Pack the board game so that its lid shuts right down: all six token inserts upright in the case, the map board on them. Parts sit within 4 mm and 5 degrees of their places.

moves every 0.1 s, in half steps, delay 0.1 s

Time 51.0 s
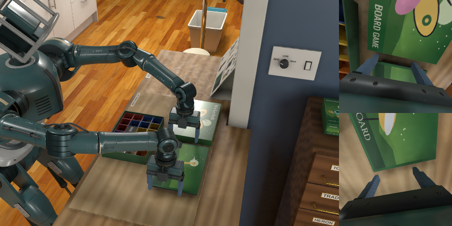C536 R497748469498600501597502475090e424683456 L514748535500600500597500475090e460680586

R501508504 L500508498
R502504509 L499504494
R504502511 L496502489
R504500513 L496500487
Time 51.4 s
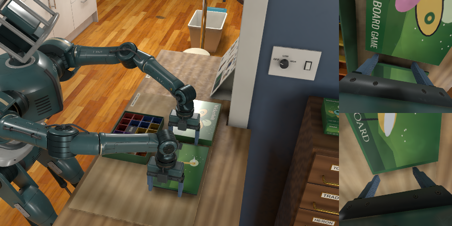C536 R497750470498600501597502475090e424684456 L514749534500600500597500475090e460681586

R502500513 L498500489
L496500487
R503500515 L495500487498500502500
hold
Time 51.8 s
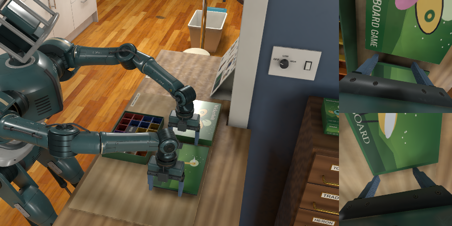C536 R497750471498600500597502474090e425684457 L514749533500600501597500474091e460682584

hold
R503494515504498499500 L495494487
R503486515 L495486487496502501500
R503474515 L495474487
R501466515 L493466486
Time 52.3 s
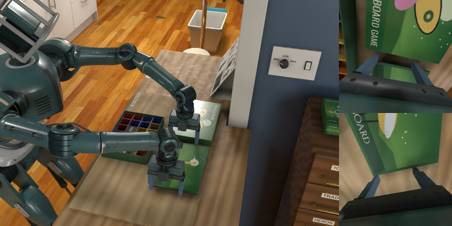C536 R497749471498600500597502475090e425684458 L514748533500600502597500474091e460681584

R501464515 L493464486
R498466518 L490466490
R486474530 L477474502
R469482545 L462482515
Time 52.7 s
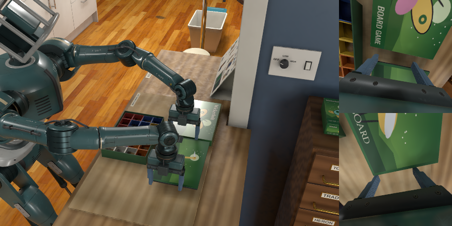C536 R497742471498600499597502475090e424681457 L513742534500600502597500474091e459678585

R450490563e473470470 L443492531
R436494577e471468470 L428496545
R426496585e473470474 L418496553
R423496590 L413496556
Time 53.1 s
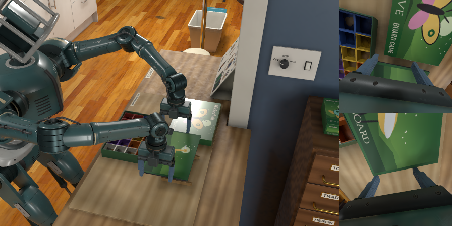C536 R487740480498600499597502474090e419675452 L504740543501600502597500474091e459668601

R421496590 L411496557e472458588
R420496592 L411498557
R420498592 L409498557
R423500590509498498500 L414500554e468494587
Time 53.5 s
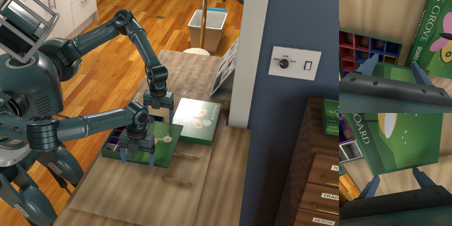C536 R468740497498600498597502474090e414669448 L485740560501600502597500474090e451658625

R430500586 L419500547e473512584
R442498574 L431500537
R459498559 L451500523
R477498542 L468498506
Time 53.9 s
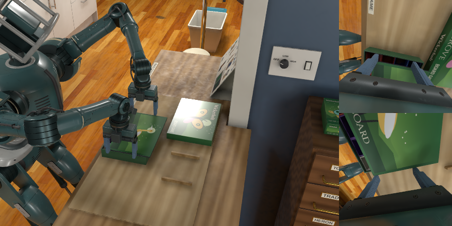C536 R455741509497600498597502475090e414667450 L472741572501600503597500474090e447660637

R492496529 L483498493
hold
hold
hold
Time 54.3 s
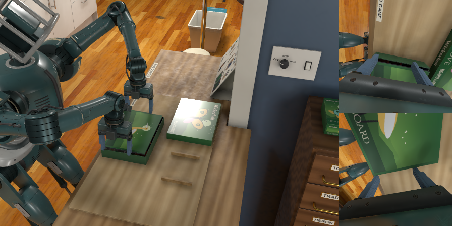C536 R451741512497600498597502474090e415666450 L468741575501600503597500474090e445660641

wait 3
R504496519
R506498522 L493498484
R506500522 L493500484
R506502520507498495500 L495504483
R504504519 L496504481492502500500
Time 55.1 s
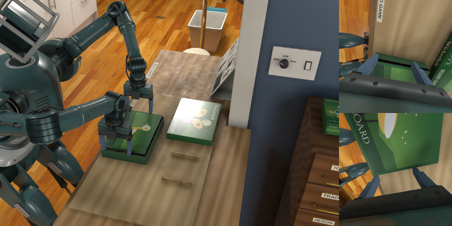C536 R451742512497600498597503475090e415666451 L468741576501600503597500474090e445660641

R504504519 L495504483
L493502482
R504500519 Le505514505
L495500483
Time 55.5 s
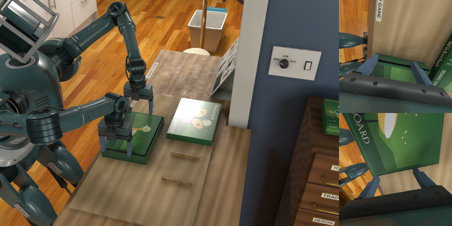C536 R451743512498600498597502475090e415667451 L468743576501600503597500474090e445660641

hold
hold
hold
R503498515 L496496487
R500498508 L497496493
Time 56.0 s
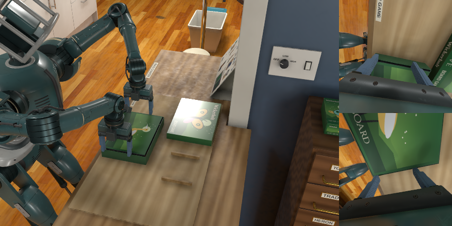C536 R451743512498600498597502475090e415667451 L468743576501600503597499474090e446662642

R500496500e490496490 L498494500
R497494493 L501492506e494516521
R498486491 L501486506e496516522
R499480494 L501482504e497512516
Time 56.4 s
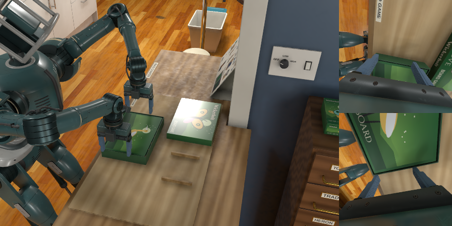C536 R451742511499600501597502475090e414666449 L468742576501600500596499474090e445663644

R502476498 L502478502e496502507
R507478497 L506478499e496496501
R525482487500502500500 L524482491500502500500e505494487
R548488473500506500500 L548490483500504500500e518498473
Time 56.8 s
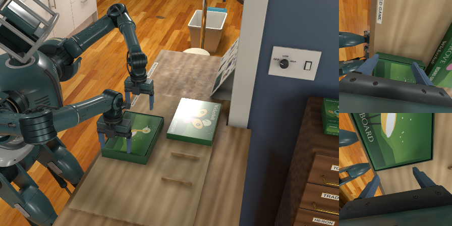C536 R452738510499600501597501475090e412665448 L469737576500600500596500473090e444664646

R578494459498510500500 L579496473500506500500e530502455
R598500448498512500500 L601498465500508500500e539506437
R610502443498514500500 L616500460500510500500e544514423
R612502439498516498500 L623502457500510500500
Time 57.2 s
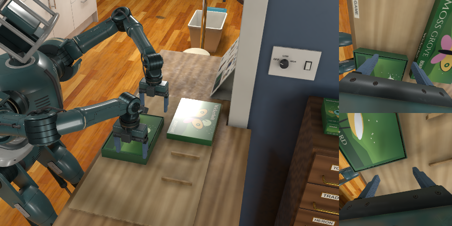C536 R470736501499600501595501468090e414667450 L487736570500600500595500468090e450665637

R605504444498514498500 L623504457500510500500
R591504453498510498500 L619502459500510498500
R564504468498508498500 L605502464500510498500
R538502481 L590504469500508498500
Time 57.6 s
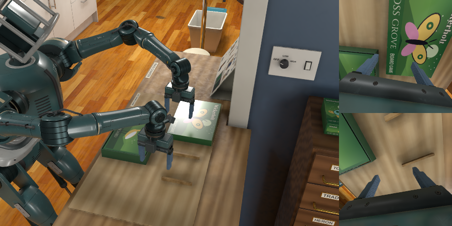C536 R491737490500600501591501459090e423674458 L515737560499600500592501461090e460673611

R518500489498502500500 L568504477500506498500
L544502486500504498500
L524500495
hold
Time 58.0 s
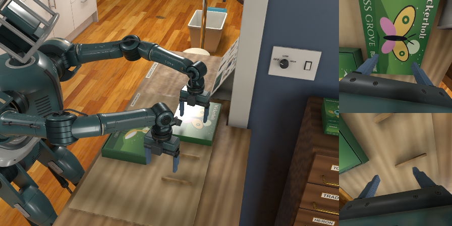C536 R494738488499600500591501458090e424675460 L525737556499600500591501458090e462679598

R502500500 L502500498
hold
hold
B500503502
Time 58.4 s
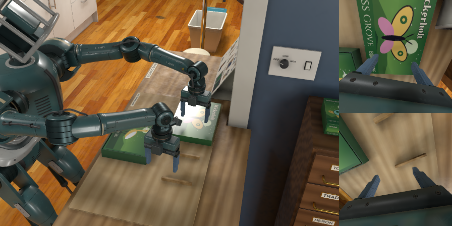C536 R494738488500600500591500458090e424675460 L525737556500600500591500458090e462680596

B501509509
R500500502 B502517518
B502524527
B503529532
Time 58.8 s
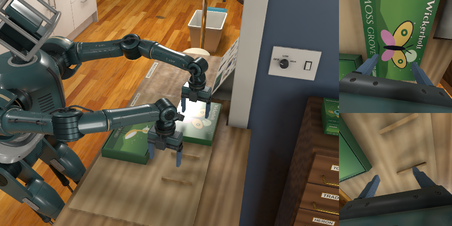C536 R498738498500600500592500461090e428675465 L527737566500600500592500461090e462680602

B503531534
B503531534
B503529532
B502523526
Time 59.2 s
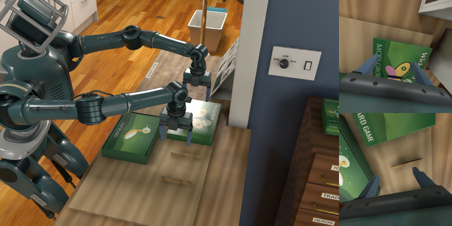C536 R507738525500600500596500471090e440675485 L529737596500600500596500471090e461680625

B501516518
B501508509
hold
hold
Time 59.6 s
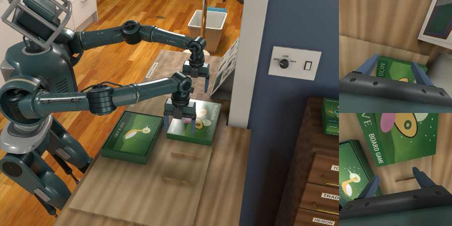C536 R510737537500600499597500475090e447675497 L529737610500600499597500475090e459680638

hold
hold
hold
hold
